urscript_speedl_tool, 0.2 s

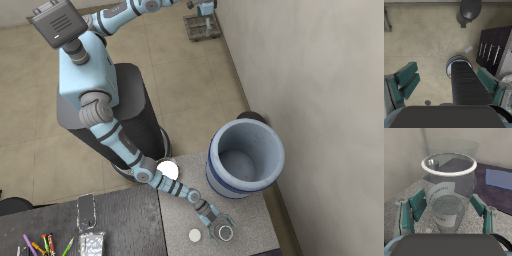R 145 1129 -49, 63 38 -68, -73 0 -68, 96. L 58 829 884, 0 100 0, 22 0 -98, 120. Camera 2002, 0 92 38, 100 0 0

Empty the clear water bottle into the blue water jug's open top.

speedl(in_tool([-0.001, 0.003, -0.001, 0.00, 0.00, 0.00]), a=5) # right
rq_move(125) # right
speedl(in_tool([0.000, 0.000, 0.000, 0.00, 0.00, 0.00]), a=5) # left
rq_move(0) # left
